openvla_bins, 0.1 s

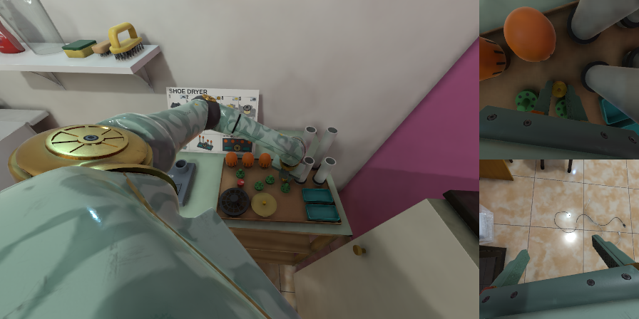R 53 997 312, -9 96 28, -96 -1 -27, 110. L 192 76 699, 12 51 85, 83 41 -37, 24. Base. Head 50 49. Camera 1391, 0 -66 -75

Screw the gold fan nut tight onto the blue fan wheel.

128 128 128 128 128 128 255 122 119 117 128 124 123 1 128 128 128 128 128
